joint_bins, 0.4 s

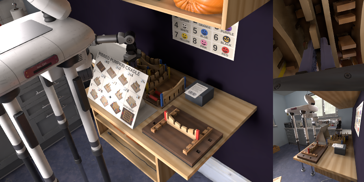R joints -69 88 92 120 93 90 43, 657 68 66, 0 0 -100, -100 7 0, 9. Torso joints 679. Base. Camera -325 -1027 1034, 52 59 -62, 68 -72 -11

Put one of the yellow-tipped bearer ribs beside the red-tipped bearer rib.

129 148 97 125 95 145 128 1 128 128 128 128
